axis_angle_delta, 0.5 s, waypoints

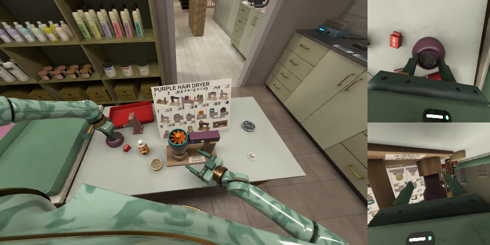R 346 14 80, 44 82 -36, -88 47 -1, 82. L 387 479 63, 0 -1 -100, 18 98 -1, 50. Base. Head 12 52. Camera 122 16 641, 60 13 -79, 21 -98 0

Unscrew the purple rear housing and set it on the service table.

right position: 0.0 0.0 0.0
left position: 0.0 -0.1 -1.0; rotation: 0.19 -0.75 -0.64 0.6; gripper: 6.7
base: 0.0 0.0 0.0
head: -0.1 -0.1
